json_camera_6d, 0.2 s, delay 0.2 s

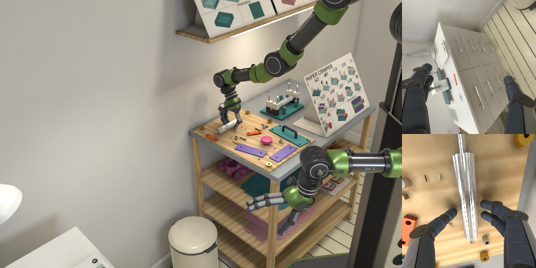R 146 -50 1905, -4 79 61, -68 -47 57, 42, tips 0 -31 146, 12 29 147, -12 29 146. L 199 255 1163, -73 59 35, 69 61 39, 126, tips 0 75 145, 12 -74 147, -12 -74 147. Base. Camera 996, -6 -85 -52
{"right": {"position": [0.146, -0.050, 1.905], "rotation": [-0.732, 0.394, -0.555, -0.680, -0.467, 0.565], "gripper": 0.042, "thumb": [0.000, -0.031, 0.146], "index": [0.012, 0.029, 0.147], "middle": [-0.012, 0.029, 0.146]}, "left": {"position": [0.199, 0.255, 1.163], "rotation": [-0.016, -0.523, 0.852, 0.687, 0.614, 0.389], "gripper": 0.126, "thumb": [0.000, 0.075, 0.145], "index": [0.012, -0.074, 0.147], "middle": [-0.012, -0.074, 0.147]}, "base": [0.000, 0.000, 0.000]}

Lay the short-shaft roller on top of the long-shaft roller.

{"right": {"position": [0.146, -0.050, 1.905], "rotation": [-0.732, 0.394, -0.555, -0.680, -0.467, 0.565], "gripper": 0.025, "thumb": [0.000, -0.020, 0.146], "index": [0.012, 0.020, 0.147], "middle": [-0.012, 0.020, 0.146]}, "left": {"position": [0.199, 0.255, 1.163], "rotation": [-0.016, -0.524, 0.852, 0.687, 0.613, 0.390], "gripper": 0.126, "thumb": [0.000, 0.075, 0.145], "index": [0.012, -0.074, 0.147], "middle": [-0.012, -0.074, 0.147]}, "base": [0.000, 0.000, 0.000]}
